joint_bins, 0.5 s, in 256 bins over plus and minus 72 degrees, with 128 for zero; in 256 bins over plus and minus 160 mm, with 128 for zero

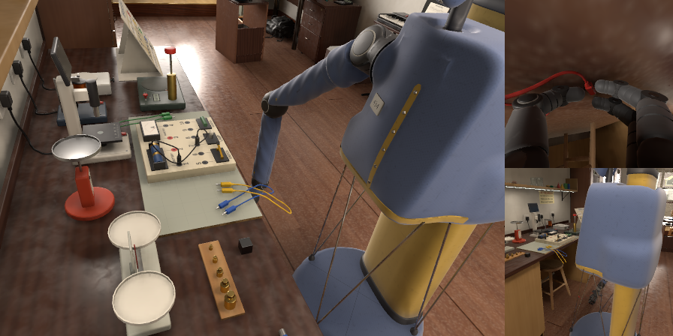R joints 27 48 -120 58 26 17 -11, 385 -472 10, 31 50 -81, -61 76 24, 13, tips 0 -18 159, 15 18 160, -15 16 160. Torso joints 492. Base. Camera 733 730 1431, -24 -77 -59, -97 23 9

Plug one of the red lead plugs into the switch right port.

128 128 128 128 128 128 128 1 128 132 128 128 131 129 128 123 128 128 128 128 128
